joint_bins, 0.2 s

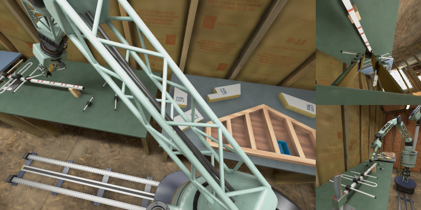R joints -57 55 78 66 22 -59, 546 1011 218, 2 67 -74, -86 38 32, 27. Torso joints 163. Base. Camera 49 223 799, 54 10 -84, 18 -98 0

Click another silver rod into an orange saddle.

125 135 111 105 132 125 0 128 128 128 128
